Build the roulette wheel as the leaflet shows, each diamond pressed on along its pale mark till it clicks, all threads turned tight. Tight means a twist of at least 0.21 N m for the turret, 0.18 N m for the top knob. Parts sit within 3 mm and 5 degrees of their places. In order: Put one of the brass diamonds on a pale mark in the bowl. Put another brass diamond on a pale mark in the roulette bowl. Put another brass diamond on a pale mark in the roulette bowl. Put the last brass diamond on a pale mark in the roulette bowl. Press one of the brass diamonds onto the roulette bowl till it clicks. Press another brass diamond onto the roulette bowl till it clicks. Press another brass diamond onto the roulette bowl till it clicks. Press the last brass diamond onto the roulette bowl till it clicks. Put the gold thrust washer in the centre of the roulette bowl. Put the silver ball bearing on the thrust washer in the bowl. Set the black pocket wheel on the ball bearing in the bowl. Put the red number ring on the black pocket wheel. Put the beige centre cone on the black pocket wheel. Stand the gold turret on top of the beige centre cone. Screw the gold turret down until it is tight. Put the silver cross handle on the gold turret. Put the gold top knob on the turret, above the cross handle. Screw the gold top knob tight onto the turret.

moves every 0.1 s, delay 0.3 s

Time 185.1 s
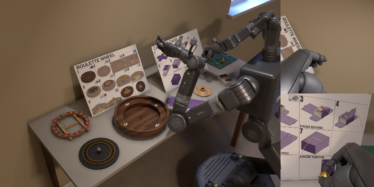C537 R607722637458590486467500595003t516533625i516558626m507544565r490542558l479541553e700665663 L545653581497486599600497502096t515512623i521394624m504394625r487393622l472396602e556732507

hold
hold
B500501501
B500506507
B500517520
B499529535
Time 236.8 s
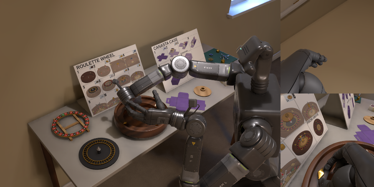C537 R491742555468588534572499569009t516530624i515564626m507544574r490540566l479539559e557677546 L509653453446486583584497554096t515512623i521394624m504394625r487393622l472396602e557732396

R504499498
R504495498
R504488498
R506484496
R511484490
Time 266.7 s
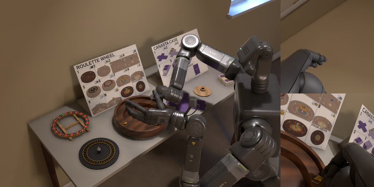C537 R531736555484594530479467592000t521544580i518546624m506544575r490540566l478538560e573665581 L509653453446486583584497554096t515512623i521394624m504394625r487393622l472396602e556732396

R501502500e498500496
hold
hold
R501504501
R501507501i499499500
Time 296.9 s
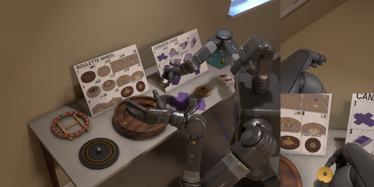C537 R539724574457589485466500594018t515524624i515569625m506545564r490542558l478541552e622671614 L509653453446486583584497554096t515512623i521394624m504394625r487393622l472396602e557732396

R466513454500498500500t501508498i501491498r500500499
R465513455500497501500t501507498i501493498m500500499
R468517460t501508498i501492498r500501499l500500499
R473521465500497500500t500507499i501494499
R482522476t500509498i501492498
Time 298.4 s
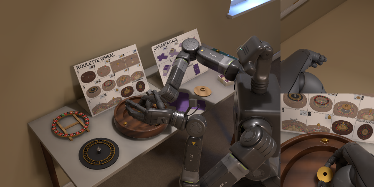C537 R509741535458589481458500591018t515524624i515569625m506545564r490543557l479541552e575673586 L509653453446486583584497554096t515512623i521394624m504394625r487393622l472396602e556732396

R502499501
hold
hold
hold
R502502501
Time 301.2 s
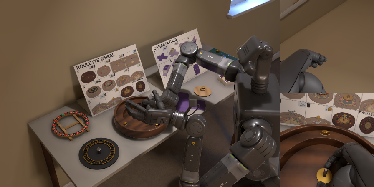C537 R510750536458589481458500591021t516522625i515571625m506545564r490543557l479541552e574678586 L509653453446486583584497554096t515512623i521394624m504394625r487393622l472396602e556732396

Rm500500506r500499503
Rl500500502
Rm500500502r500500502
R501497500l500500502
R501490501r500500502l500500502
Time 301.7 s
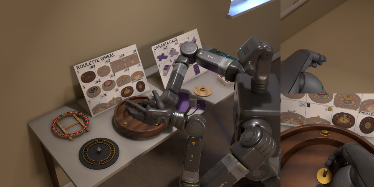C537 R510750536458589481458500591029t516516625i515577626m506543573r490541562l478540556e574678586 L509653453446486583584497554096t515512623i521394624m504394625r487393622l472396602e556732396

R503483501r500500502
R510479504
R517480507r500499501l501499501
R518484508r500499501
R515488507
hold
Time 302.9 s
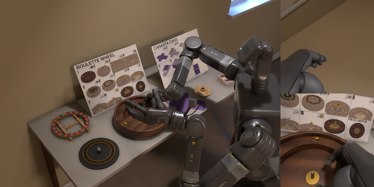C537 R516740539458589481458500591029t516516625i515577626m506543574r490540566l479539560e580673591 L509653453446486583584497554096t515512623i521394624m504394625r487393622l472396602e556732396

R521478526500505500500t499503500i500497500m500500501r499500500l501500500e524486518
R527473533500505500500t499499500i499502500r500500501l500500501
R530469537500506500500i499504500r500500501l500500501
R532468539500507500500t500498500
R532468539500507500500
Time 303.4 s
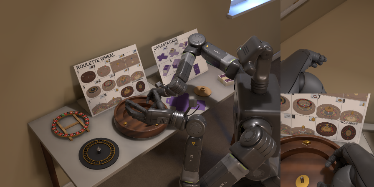C537 R522735546457589483462500593022t515521624i515572625m506543574r490540565l479539559e585670595 L509653453447486583584497554096t515512623i521394624m504394625r487393622l472396602e556732396

R532467539501507500500
R532467539500507500500
R531467538500507500500
R532468539500507500500
R532467539501507500500
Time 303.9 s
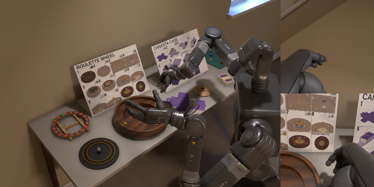C537 R537719565455589488473499596026t515518624i515576625m506543575r490540566l479539560e607666608 L509653453447486583584497554096t515512623i521394624m504394625r487393622l472396602e557732396

R532468539501507500500
R531468539500508500500
R533471539500508500500
R535475540500508500500
R537482541501507500500
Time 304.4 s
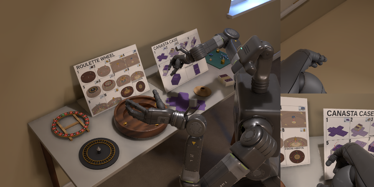C537 R552704585454588493484499599026t515518624i515576625m506543575r490540566l479539560e633671615 L509653453447486583584497554096t515512623i521394624m504394625r487393622l472396602e557732396

R539488541500508500500
R541497540500508500500e538537489
R542504540500508500500
R541512538501507500500
R542517537501507499500e542534478
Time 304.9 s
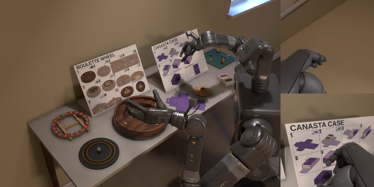C537 R569695605453588499497500600026t515518624i515576625m506543575r490540566l479539560e654683614 L509653453447486583584497554096t515512623i521394624m504394625r487393622l472396602e557732396

R542520536501507499500e544525474
R542519536500508500500e546518471
R541518536500508500500e539516471
R542519536500508500500e532518471
R540520536501507500500e526519472
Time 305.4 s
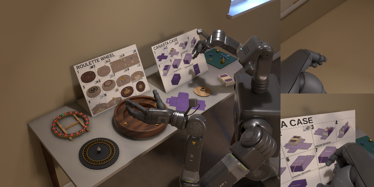C537 R590702624454589504509500600026t515518624i515576625m506543575r490540566l479539560e674701605 L509653453447486583584497554096t515512623i521394624m504394625r487393622l472396602e556732396

R539520538501507500500e522516474
R537520540501507500500e517513478
R535519540500507500500e513509483
R533519542500507500500e508507488
R531519544501508500500e503504494
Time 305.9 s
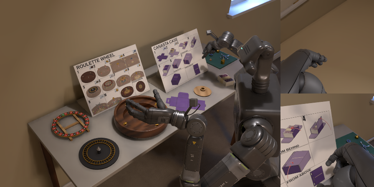C537 R609712643454588510521500598026t515518624i515576625m506543575r490540566l479539560e690709591 L510653453447486583584498554096t515512623i521394624m504394625r487393622l472396602e557732396

R529520546501508500500e499503499
R527520547501508500500e498501502
R525519547501507500500e494500506
R524519548501507500500e491498510
R524518548501507500500e488498513
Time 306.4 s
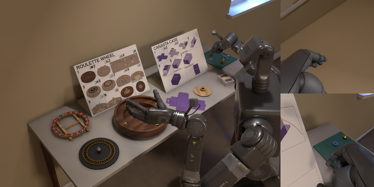C537 R625722665456588515533500594026t515518624i515576625m506543575r490540566l479539560e693712586 L510653453447486583584497554096t515512623i521394624m504394625r487393622l472396602e557732396

R524518548500507500500e487495515
R524518549500507500500e484494517
R523518548501507500500e481492520
R522517545501507500500e479492520
R519515542501507500500e477490521
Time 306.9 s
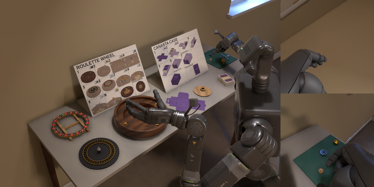C537 R638732689458588520543500590026t515518624i515576625m506543575r490540566l479539560e689711591 L510653453447486583584497554096t515512623i521394624m504394625r487393622l472396602e557732396

R514511532501506500500e479492518
R510506523501504500500
R504502512
R501499504
hold
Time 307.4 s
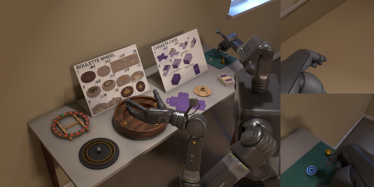C537 R648741709460588524552500585026t515518624i515576625m506543575r490540566l479539560e679707600 L510653454447486583584497554096t515512623i521394624m504394625r487393622l472396602e557732396

hold
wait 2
R497499498
hold
hold
R499498499
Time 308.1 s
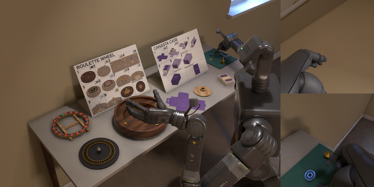C537 R649741711460588525553500585026t515518624i515576625m506543575r490540566l479539560e677706602 L510653453446486583584497554096t515512623i521394624m504394625r487393622l472396602e557732396

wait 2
R492505505
R485512510
R481517512
R482517511
R488515507
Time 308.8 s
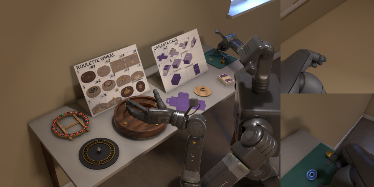C537 R647743712460588525553500585026t515518624i515576625m506543575r490540566l479539560e677706602 L510653453447486583584497554096t515512623i521394624m504394625r487393622l472396602e557732396

R495512502
R500507499
hold
R500500499
Re498503500
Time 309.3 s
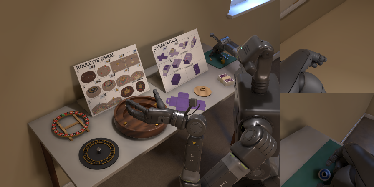C537 R641751716460588525553500585026t515518624i515576625m506543575r490540566l479539560e669704606 L509653454447486583584497554096t515512623i521394624m504394625r487393622l472396602e557732396

hold
hold
hold
Rt499506500i500496500
R501500499
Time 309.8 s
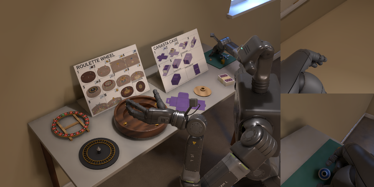C537 R641751716460588525553500585026t515518624i515576625m506543575r490540566l479539560e669705606 L509653453446486583584497554096t515512623i521394624m504394625r487393622l472396602e557732396

Ri500496500
Rt499505500i500496500
R500500499t499505500i500496500
Rt499505499i500496500
Rt499506499i500496500
Rt499505500i500496500
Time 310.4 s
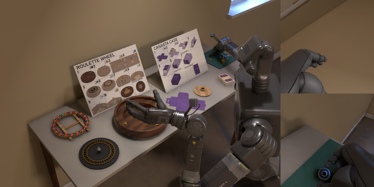C537 R641751716460588525553500585018t516523625i515570625m506543575r490540566l479539560e669705606 L509653453446486583584497554096t515512623i521394624m504394625r487393622l472396602e557732396

Ri500496500
Rt499500500i500498500
Rt500505498i501495498m500500498r500500499l500500499
R500500499t500509497i502491497m500500497r500500497l501500497
Rt500511497i502490497m500500497
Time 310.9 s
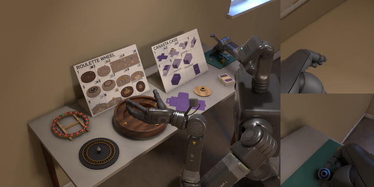C537 R641751716460588525553500585012t516528625i515567626m507543575r490540566l479539560e669705606 L509653453447486583584497554096t515512623i521394624m504394625r487393622l472396602e557732396

Ri501491498m500500497r500500497l501500497
Rm500500497r500500497l501500497
Rm500500497r500500497
Rt499511497m500500497r500500497l500500498
R499494498
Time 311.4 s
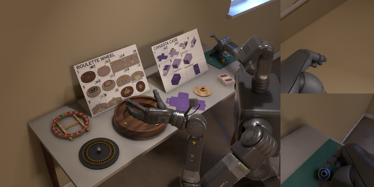C537 R642751716460588525553500585011t516528624i516565625m507543571r490540562l479539556e669705606 L509653453447486583584497554096t515512623i521394624m504394625r487393622l472396602e557732396

R498484496m500500497r500501497l500500498
R493472492500498500500t500509498i501492498m500500497l500501498
R488461485500496499500t501505499i500495499e512498495
R484453479500495499500t501504499i500496499m500501499r499502500l500501500e513500493
R482448476500494500500t501505499m500501501e512499494
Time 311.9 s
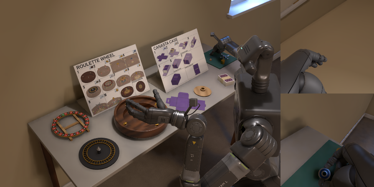C537 R641748715460588525553500585010t515529624i516565625m507544566r491540558l479539553e670704606 L509653454447486583584497554096t515512623i521394624m504394625r487393622l472396602e557732396

R481447475500493500500t501506499i501494499e509495497
R480447474500493500500t500508498i501493498m499500500l500501500e506494499
R480447474500493500500t500509498i501491498m500500499r500501499l500501499e502493501
R480447474499493500500t500509498i501490498m500501498e498492503
R479446474499493500500t501511497i502490497r500501499e495490505
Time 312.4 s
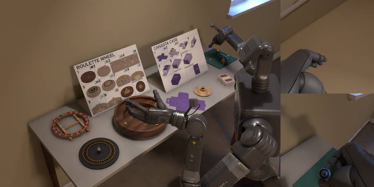C537 R634725705458588521545499589011t516529624i515566625m507544565r490542558l479540553e676703603 L509653453446486583584497554096t515512623i521394624m504394625r487393622l472396602e557732396

R479447473500493500500r500500499l500500499e493489507
R476450471500493500500e492489507
R474456467500493500500e491491507
R470465461500492500500e493494505
R467477456500492500500e497498502
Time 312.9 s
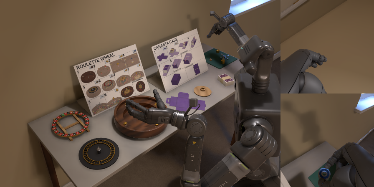C537 R624700692456588517535499594011t516529624i516565625m507545563r490543556l478541551e676699605 L509653453446486583584497554096t515512623i521394624m504394625r487393622l472396602e557732396

R465489453499492500500e499502500
R464501452499493500500
R464509452499493500500
R464514453499493500500e504505497
R464516452499493500500e500504499
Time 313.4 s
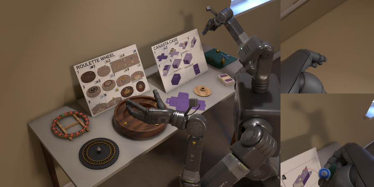C537 R609688672455589511523499597011t516529624i516565625m507545563r490543556l478541551e673697606 L509653453446486583584497554096t515512623i521394624m504394625r487393622l472396602e557732396

R464515453499493501500e499502500
R464516452500493500500e497497502
R465515452500493500500e496495503
R465516452500493500500e492494505
R464514452499493501500e489490507
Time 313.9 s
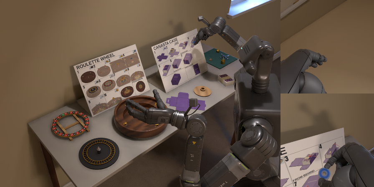C537 R592695649454588506512500599011t516529624i516565625m507545563r490543556l478541551e674699606 L509653453446486583584497554096t515512623i521394624m504394625r487393622l472396602e557732396

R465515453499494500500e484488510
R465514453499494500500
R465515453500493500500t501509498i500492498m500500499
R464514453500493500500t501507498i500493498
R465515453500493500500t501509498i501492498
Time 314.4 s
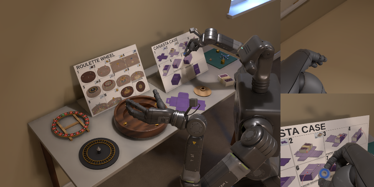C537 R575703626453588501501500600011t516529624i516565625m507545563r490543556l478541551e670695608 L509653453446486583584497554096t515512623i521394624m504394625r487393622l472396602e557732396

R465514452499493500500t501507498
R466514452499493500500t501506499i501494499
R465514452500494500500t501508498i501493498
R465515453500494500500t500506499i501494499m500500501e445474503
R465515452500494500500t500505499i501495499e441473498 Le504500499
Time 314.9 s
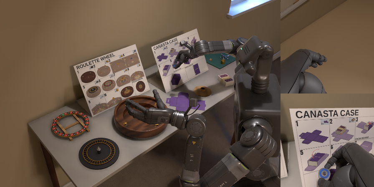C537 R558711603453588495490500600011t516529624i515566625m507545562r490543556l478541551e655684614 L509653453446486583584497554096t515512623i521394624m504394625r487393622l472396602e556732396

R466514453500493500500m500499502r500500501l501500501e441476493
R466515453500493500500t500506499i501494499e439482489
R465514453500493500500t499504499i500496499m500499502r500499502l501500502e440485485
R466514453500494500500m500500502l500499502
R466514453500494500500t500504499
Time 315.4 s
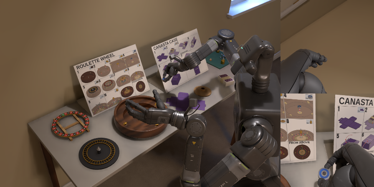C537 R541719580455589491479500598011t517529624i515566625m507545564r490543557l478541552e627672615 L509653453446486583584497554096t515512623i521394624m504394625r487393622l472396602e557732396

R466514453499494500500t501505499i501494499
R466514453499493501500t501504499i501495499
R467515453500494501500t500505499i501494499
R468517455500494501500t500507498i501493498l501501499
R471520460500494500500t500508498i501492498m500500499r500501499
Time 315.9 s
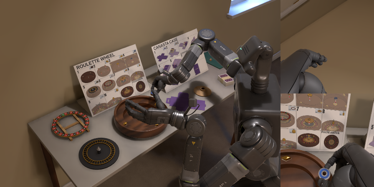C537 R524726557456589486470500595011t516529624i515566625m507544566r490542558l478540554e598667604 L509653453446486583584497554096t515512623i521394624m504394625r487393622l472396602e556732396

R478522469500494500500t500509498i501491498m500501498r500501498l500501498e472510474
R487521480500495500500t500510498i501490498m500501498e483509484
R494515490t500511497m500500498e491507491
R498508497i502489497m500500499
Rt500508498i501492498
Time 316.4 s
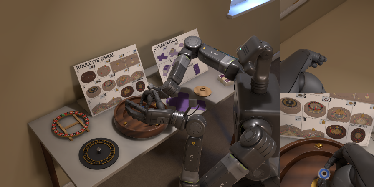C537 R510736537458589482460500592011t516529624i515566625m507545564r490543557l478541552e578671589 L509653453446486583584497554096t515512623i521394624m504394625r487393622l472396602e556732396

Rt500504499i501495499m500500501
Rm500499502r500500501l501499501
Rm500499503r500499502l501499502
hold
R502498501
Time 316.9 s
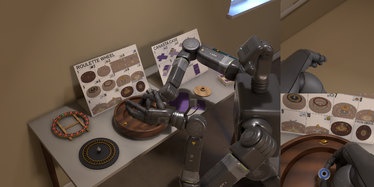C537 R509740536458589481459500591011t516529624i515566625m507545564r490543557l478542551e576673587 L509653453446486583584497554096t515512623i521394624m504394625r487393622l472396602e557732396

R503498501
hold
hold
hold
R502503500
R502506499
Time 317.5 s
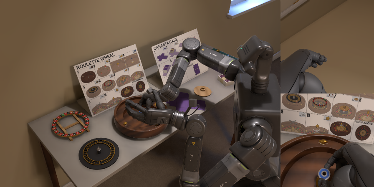C537 R510739536458589481459500591011t516529624i515566625m507544566r490542559l479541553e576673587 L509653453446486583584497554096t515512623i521394624m504394625r487393622l472396602e557732396

R502509499
R501507500
R501504500
R501501500
hold
hold
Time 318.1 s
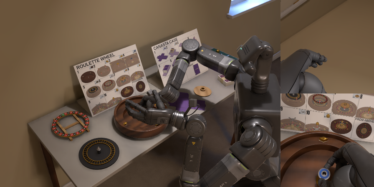C537 R510743536458589481459500591011t516529624i515566625m507544566r490542559l479541553e576675587 L509653453446486583584497554096t515512623i521394624m504394625r487393622l472396602e557732396

R501506500
R501513500
R501516500
R501512501
hold
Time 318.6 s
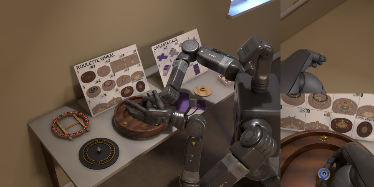C537 R510745536458589481459500591011t516529624i515566625m507544566r490542559l479541553e575676587 L509653453446486583584497554096t515512623i521394624m504394625r487393622l472396602e557732396

R501502500
hold
hold
Rt500503500i500498500
R501499500t499500500i500499500
Rt500499500i500501500
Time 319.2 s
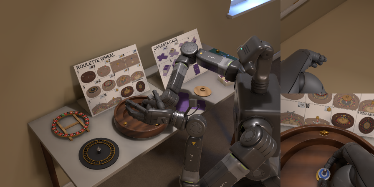C537 R510749536458589481459500591011t516529624i515566625m507544566r490542559l479541553e575679586 L509653453446486583584497554096t515512623i521394624m504394625r487393622l472396602e557732396

Rt500498500i500502500
Rt500498500i500502500
Rt500497500i500503500
Rt500493500i500506500m500500502r500500502l500500502
Rm500499505r500498503l500498503
Rm500500506r500498504l501498503
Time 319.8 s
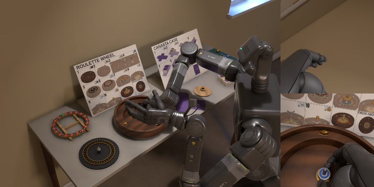C537 R510749536458589481459500591015t516526625i515568626m507544566r490542559l479541553e575679586 L509653453446486583584497554096t515512623i521394624m504394625r487393622l472396602e557732396

Rm500500505r500498503l501499503
Rr500500502l500500502
Rr500500502
Rl500500501
R501498500m499500501r500500502l500500502
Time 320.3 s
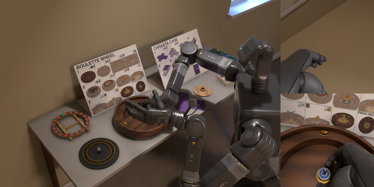C537 R510749536458589481459500591024t516520624i515574626m507543573r490539563l479539558e575679586 L509653453446486583584497554096t515512623i521394624m504394625r487393622l472396602e557732396

R501494500
R502487501r500501501
R506482503
R514481506
R518484508
R517487507
R511492505
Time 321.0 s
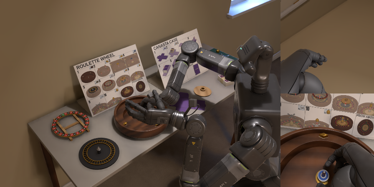C537 R511745536458589481459500591024t516519625i515574626m506543574r490540566l478539560e576677587 L509653453446486583584497554096t515512623i521394624m504394625r487393622l472396602e557732396

R506496503
hold
R501499500
hold
R501497500
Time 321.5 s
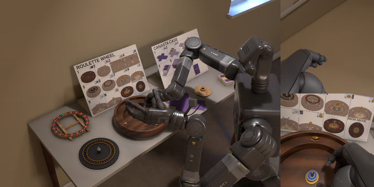C537 R517740539458589481459500591024t516519625i515574626m506543574r490540566l478539560e580674592 L509653453447486583584497554096t515512623i521394624m504394625r487393622l472396602e557732396

R503491502
R506482504500501500500
R513473511500503500500
R520468516500505500500e519480513
R524464521500506500500
R526461522500507500500
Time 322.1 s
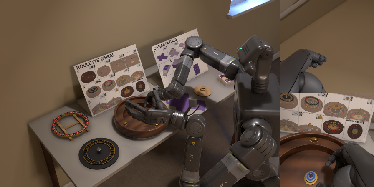C537 R518737540458589481459500591024t516519625i515574626m506543574r490540566l478539560e581672593 L509653453446486583584497554096t515512623i521394624m504394625r487393622l472396602e557732396

R526461523500507500500
R526461522500507500500
R524463521500506500500
R522468518500506500500
R517476514500505500500
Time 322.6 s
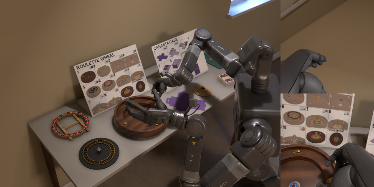C537 R528720549456589485468500595024t516519625i515574626m506543574r490540566l478539560e593664600 L509653453447486583584497554096t515512623i521394624m504394625r487393622l472396602e557732396

R512483509
R506490505
hold
hold
R501499499
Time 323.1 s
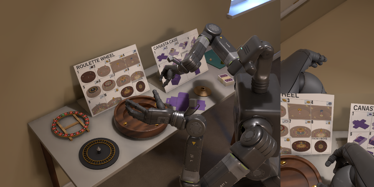C537 R538707558455588489477501597024t516519625i515574626m506543574r490540566l478539560e604660605 L509653453447486583584497554096t515512623i521394624m504394625r487393622l472396602e557732396

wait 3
R501499499
hold
hold
L501499499
L500499498498499502500
L499498495496497504500
L497497492492494507500
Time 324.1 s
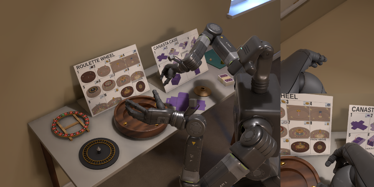C537 R538706558455588489477500597024t516519625i515574626m506543574r490540566l478539560e605659606 L509653453446486583584497554096t515512623i521394624m504394625r487393622l472396602e557732396

L495495488489492509500e504498489
L493495485484490512500e505498486
L492493482480487515500e508497482
L492493480475484518500e510496478
L493491479471482520500e513494476
